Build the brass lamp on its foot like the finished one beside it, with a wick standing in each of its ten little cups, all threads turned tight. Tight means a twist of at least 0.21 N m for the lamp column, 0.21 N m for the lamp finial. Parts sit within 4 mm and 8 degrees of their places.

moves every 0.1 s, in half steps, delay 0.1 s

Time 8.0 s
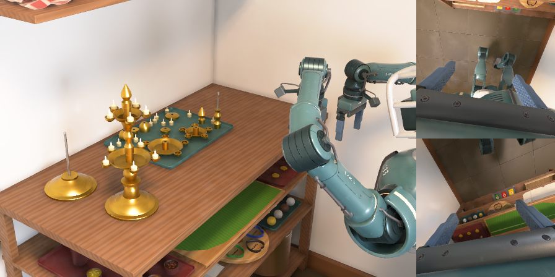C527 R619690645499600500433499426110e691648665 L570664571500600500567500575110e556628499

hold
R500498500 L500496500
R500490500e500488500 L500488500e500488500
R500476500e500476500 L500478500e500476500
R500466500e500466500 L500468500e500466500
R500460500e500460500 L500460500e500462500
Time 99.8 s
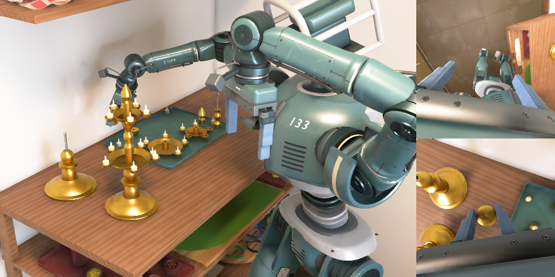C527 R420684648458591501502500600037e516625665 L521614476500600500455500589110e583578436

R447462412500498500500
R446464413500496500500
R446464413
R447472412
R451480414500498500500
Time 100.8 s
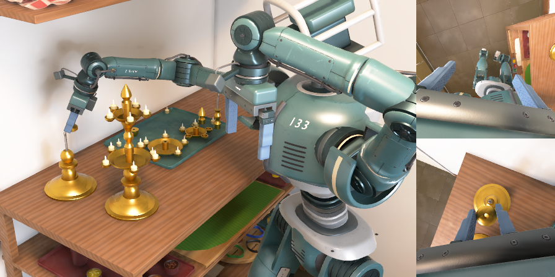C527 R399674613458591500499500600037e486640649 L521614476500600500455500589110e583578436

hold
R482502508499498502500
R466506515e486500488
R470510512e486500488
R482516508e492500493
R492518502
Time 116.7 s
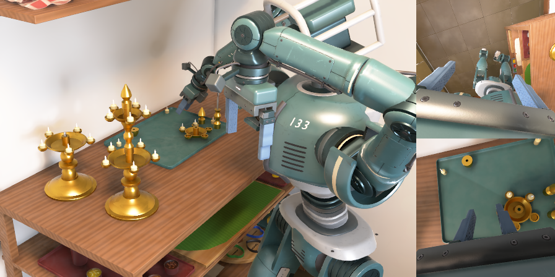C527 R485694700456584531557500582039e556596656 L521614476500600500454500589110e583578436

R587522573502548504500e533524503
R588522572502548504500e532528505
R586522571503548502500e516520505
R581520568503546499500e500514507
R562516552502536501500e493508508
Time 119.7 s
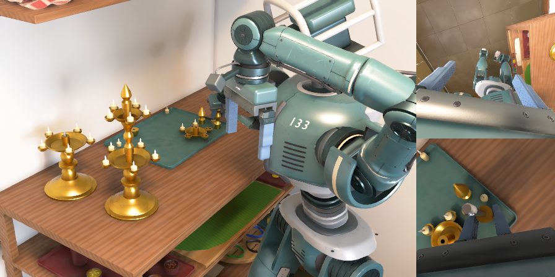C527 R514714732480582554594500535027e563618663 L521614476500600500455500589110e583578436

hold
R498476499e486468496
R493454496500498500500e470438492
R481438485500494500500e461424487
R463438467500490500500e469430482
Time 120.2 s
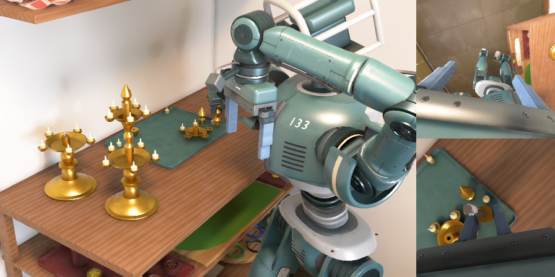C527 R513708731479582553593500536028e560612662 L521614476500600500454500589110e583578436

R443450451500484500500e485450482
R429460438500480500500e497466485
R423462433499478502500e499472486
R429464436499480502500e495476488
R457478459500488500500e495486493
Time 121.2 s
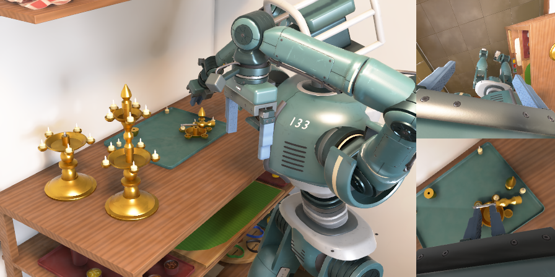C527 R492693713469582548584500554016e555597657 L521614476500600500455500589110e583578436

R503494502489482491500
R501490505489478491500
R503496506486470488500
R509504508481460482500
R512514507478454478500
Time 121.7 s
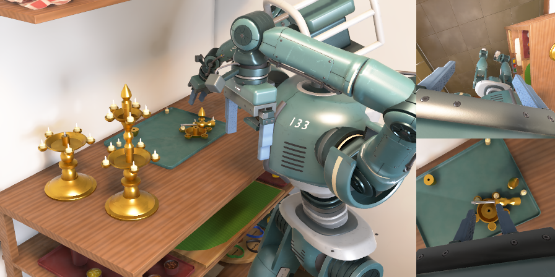C527 R493692714470589533572499569039e558599658 L521614476500600501454500589110e583578436

R516526509477448473500
R518534513478442466500
R520536516483438462500
R523536520488438461500
R525536524491440460500
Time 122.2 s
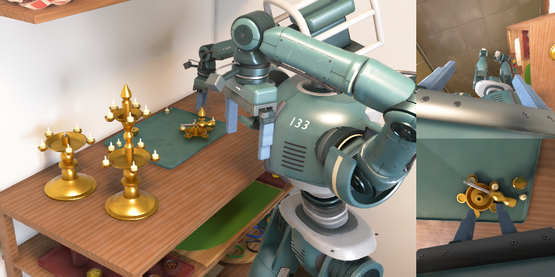C527 R499701719493600502523500597039e550619666 L521614476500600501455500589110e583578436

R526536527496442459500
R525534528501442459500
R526532531505440459500
R524532535511440460500
R522530534514444464500
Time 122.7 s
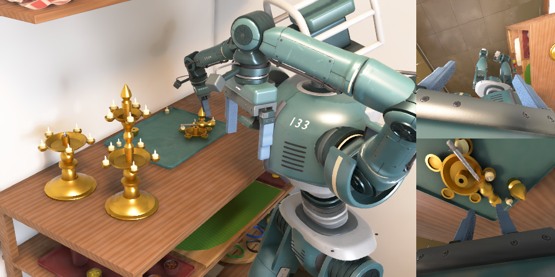C527 R506710727529595510468500595039e531625668 L521614476500600500455500589110e583578436

R516524528514456471500e475510499
R511516518511470481500e487504499
R504508509505486491500e494502499
hold
R500500500
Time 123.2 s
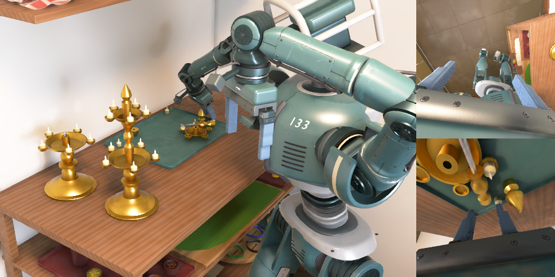C527 R508714731540588525447500585039e527627668 L521614476500600500455500589110e583578436

hold
R500502500
R503514502
R505526503
R505536503
R502538501
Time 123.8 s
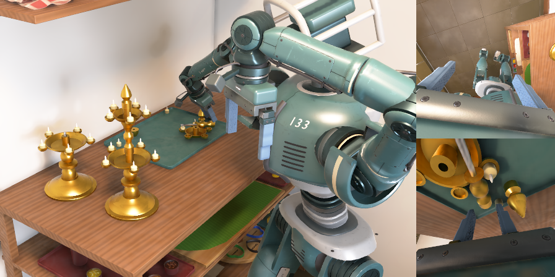C527 R509718731540588525447500585039e526628668 L521614476500600500455500589110e583578436

R497528501
R497516501
R500510500
R500508500500500500477
R500502500
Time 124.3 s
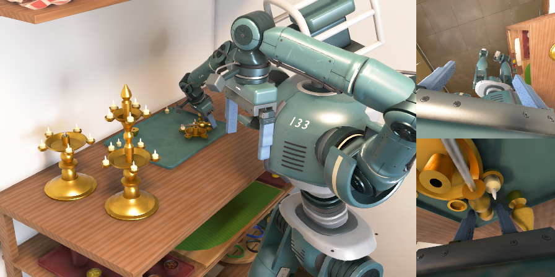C527 R509724732540588525447500585039e523633667 L521614476500600500454500589110e583578436

hold
hold
hold
hold
R503476499
R501450498
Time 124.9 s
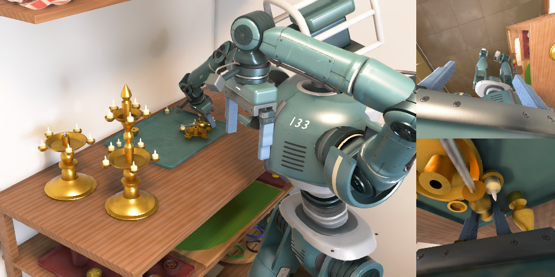C527 R509724732540588525447500585027e523633667 L521614476500600500454500589110e583578436

R493424489498500503500
R481410477496500507500
R464414458493500512500e548448498
R448432438490502517500e543462497
R436454426486502520500
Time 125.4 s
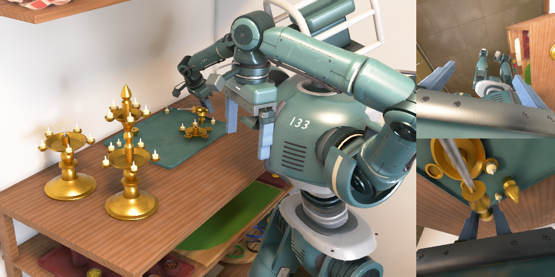C527 R503703725534592522447499585027e535618667 L521614476500600500454500589110e583578436

R431466419485500522500
R428472417485500522500
R427474414484500523500
R427474414484502523500e513502501
R428472417484502523500e512508503
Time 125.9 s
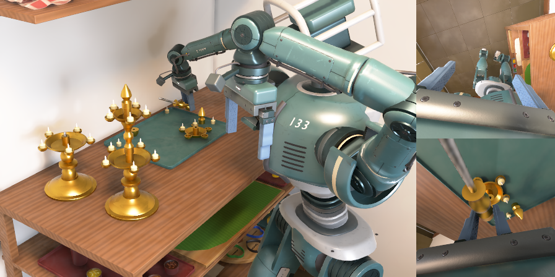C527 R484695703515598510447500585027e539614666 L521614476500600500455500589110e583578436

R428470417484500523500
R428470417486500524500
R426470416486500524500
R426470416484500523500
R428470417485502522500e491518504
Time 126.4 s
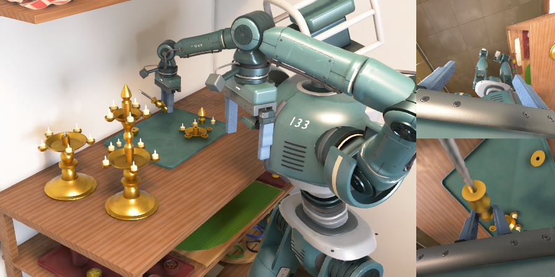C527 R464687680493600496447500585027e539616667 L521614476500600500455500589110e583578436

R428470417487502523500
R428470417486500524500
R430468418486500524500
R430466418484500523500
R430468418484500523500
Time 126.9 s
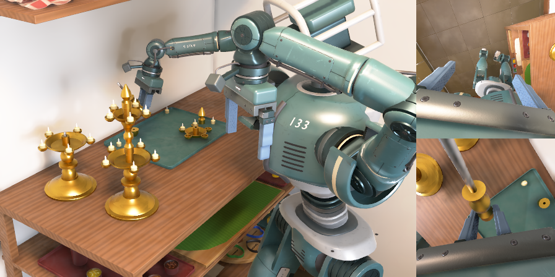C527 R445679658473595484448500586027e534620667 L521614476500600500454500589110e583578436

R428468417486500524500e467524502
R428466417487500523500
R428466417487500523500
R430470418486500524500
R430478418486502524500
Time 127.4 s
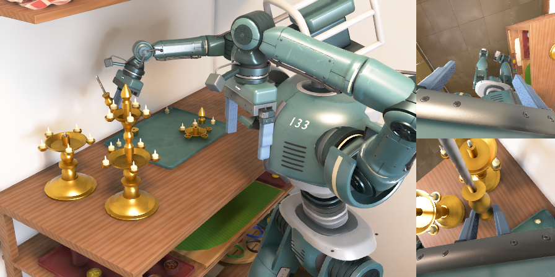C527 R425671635454584472448500586027e523625667 L521614476500600500455500589110e583578436

R428488417486502524500
R429506419485500526500
R435518425486500524500
R451522444489502519500
R468518463493502512500
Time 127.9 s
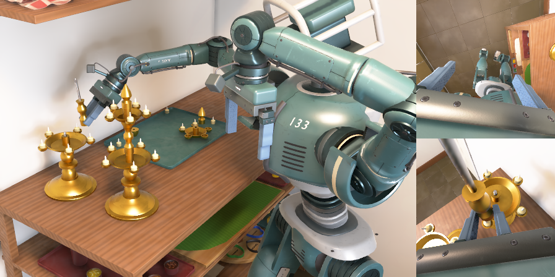C527 R407671614437568462449500586027e510629663 L521614476500600500455500589110e583578436

R486512485
R497502498499500502500
R501498503
hold
R499498502
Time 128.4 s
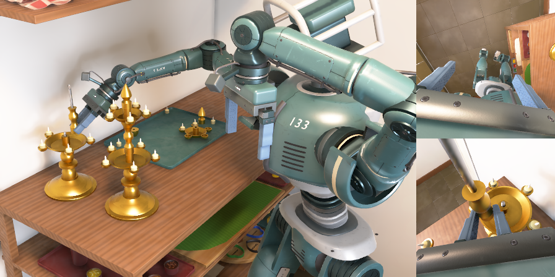C527 R404674610434565461449500586027e508630663 L521614476500600500455500589110e583578436

R483498509501500503500
R467498518
R458498524
R461500524
R475508515
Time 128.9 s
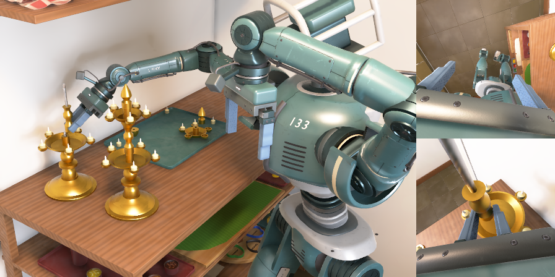C527 R398674614434564461449500586027e504632661 L521614476500600500455500589110e583578436

R492516507
R499520502
R500516500
R502512501
hold
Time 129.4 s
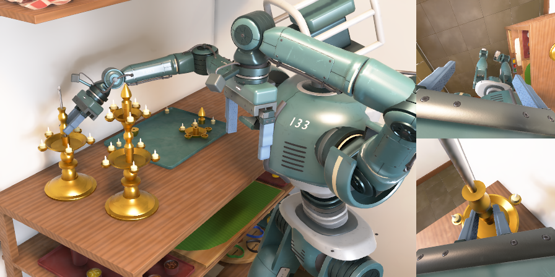C527 R394677616434564461449500586027e502633660 L521614476500600500454500589110e583578436

R502498501
hold
R502498501500500500516
hold
hold
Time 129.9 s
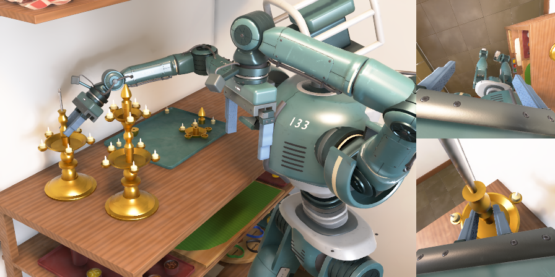C527 R394678616434564461449500586037e502633660 L521614476500600500455500589110e583578436

hold
R500498500501500498500
R498482499507500488500
R498462499514500476500
R498444499522500466500
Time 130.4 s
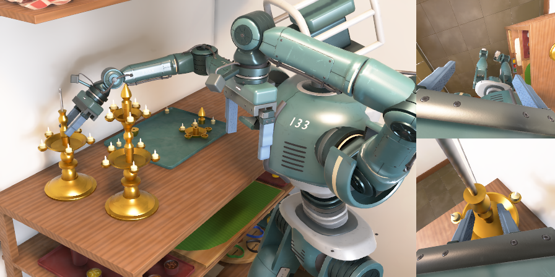C527 R394675616438569464449500586043e499634658 L521614476500600500455500589110e583578436

R500436500526500459500
R502444501526500455500e416500433 Le500500500
R503460502527500453500
R503476502529500454500
R503492499529498454500
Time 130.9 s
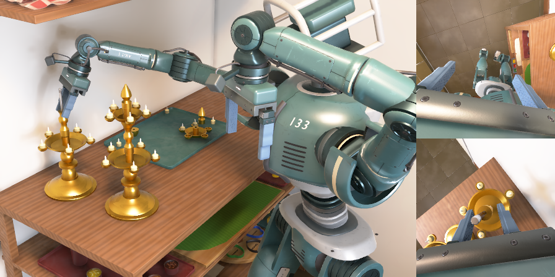C527 R394662616470594482449500586043e478634641 L521614476500600500455500589110e583578436

R503500499529488459500
R503502499525474466500
R502500501515444481500
R502500501506416494500
R501502503502404501500
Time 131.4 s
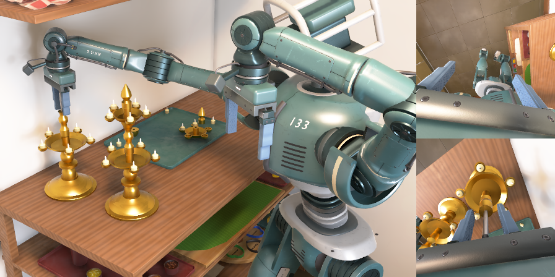C527 R395662616500600500425500567043e467627623 L521614475500600500455500589110e583578436

R500500500499400502500
R498500499500398500500
R498500499500398500500
R500500500500400500500
R500500500499400502500
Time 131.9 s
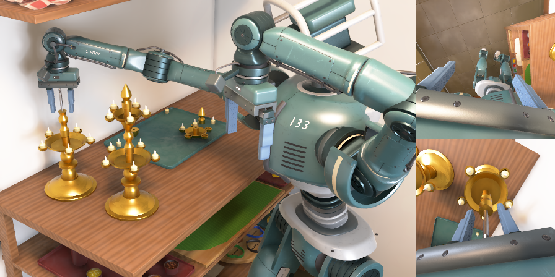C527 R395662616500600500402500479043e467627623 L521614476500600500455500589110e583578436

R500500500499400502500
R500500500500400500500
R500500500500404500500
R500500500500412500500
R500500500500432500500
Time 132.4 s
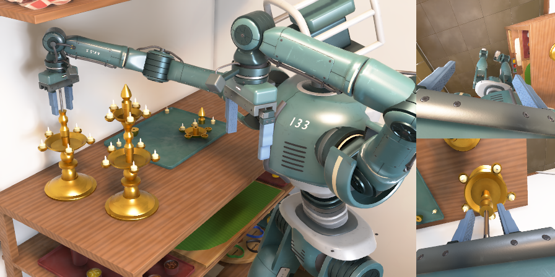C527 R395662616500600500457500410043e467626623 L521614476500600500455500589110e583578436

R500500500500456500500
R500500500500478500500
hold
hold
R500502500
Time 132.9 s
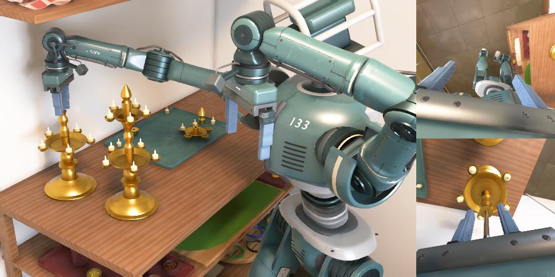C527 R395662616500600500484500401043e467626623 L521614476500600500455500589110e583578436

R498504499500500500470
hold
R501500498
hold
hold
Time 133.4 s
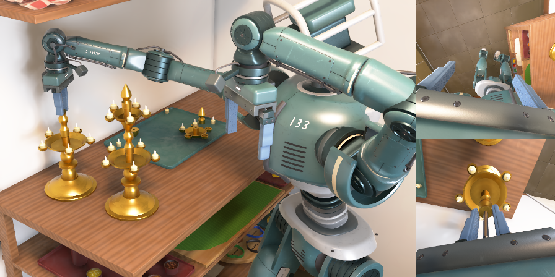C527 R395662616500600500484500401025e467626623 L521614476500600500455500589110e583578436

hold
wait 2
R502500501500546500500
R502500501500592500500
R502500501501612498500
R500500500501614498500
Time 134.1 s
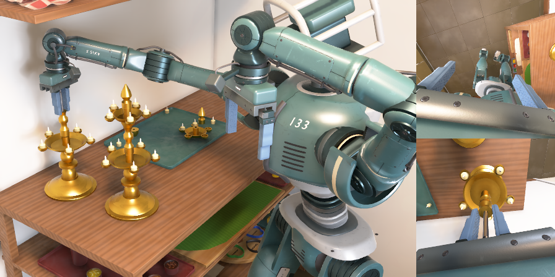C527 R395662616500600500436499423025e467627623 L521614476500600500454500589110e583578436

R500500500501614498500
R502500501501612498500
R502500501501612498500
R502500501501612498500
R502500501501612498500
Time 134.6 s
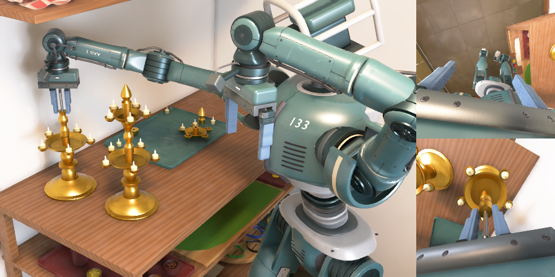C527 R395662616499600500401499517025e467627623 L521614476500600500455500589110e583578436

R502500501501612498500
R502500501500612500500
R502500501500612500500
R502500501501612498500
R502500501501612498500
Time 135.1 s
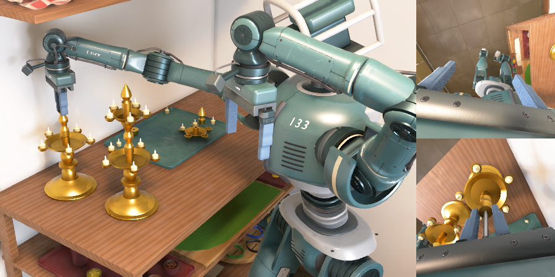C527 R395662616499600500465500594025e467628623 L521614476500600500454500589110e583578436

R502500501501612498500
R502500501500612500500
R502500501500612500500
R502500501501612498500
R502500501501612498500
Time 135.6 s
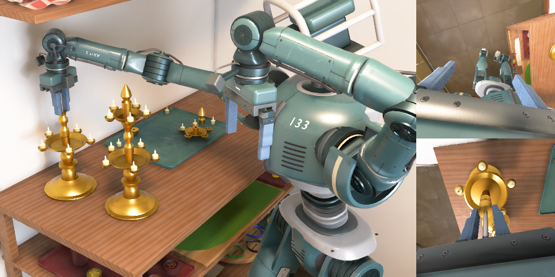C527 R395663616500600500555500584025e467629623 L521614476500600500455500589110e583578436

R502500501501612498500
R502500501501612498500
R502500501501612498500
R502500501501612498500
R502500501501612498500
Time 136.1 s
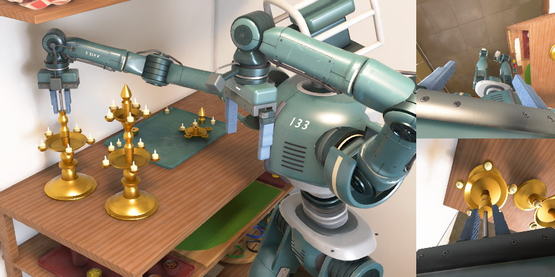C527 R395663616500600500599500484025e467629622 L521614476500600500454500589110e583578436

R502500501501612498500
R502500501501606498511
R502500501499570497500
R500500500498530499500
R499498497500508500500
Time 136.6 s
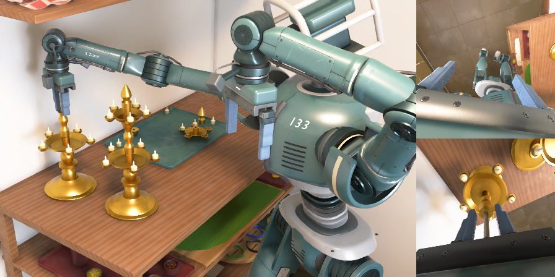C527 R395663617500600500563500422036e466630621 L521614476500600500455500589110e583578436

hold
hold
hold
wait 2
R500500500500454500500
R500500500500408500500
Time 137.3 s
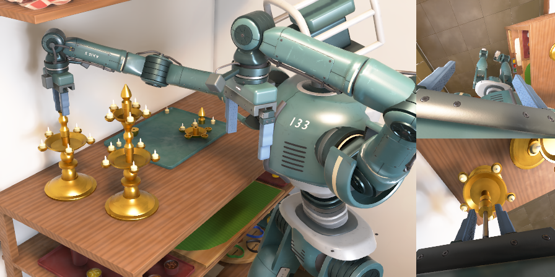C527 R395662616500600500562500421036e466630621 L521614476500600500455500589110e583578436

R500500500500392500500
R502500501500390500500
R502500501498390499500
R499500502497390501500
R498500499499390502500
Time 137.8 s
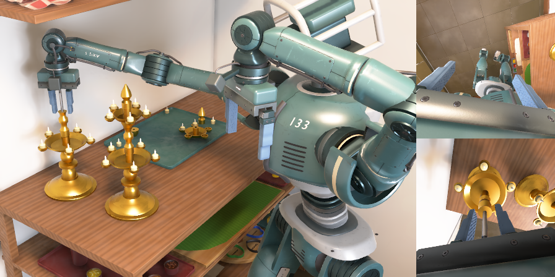C527 R395662616501600500599499514036e467629622 L521614476500600500455500589110e583578436

R500500500500388500500
R500500500500390500500
R500500500499390502500
R499500502499390502500
R500500500500388500500
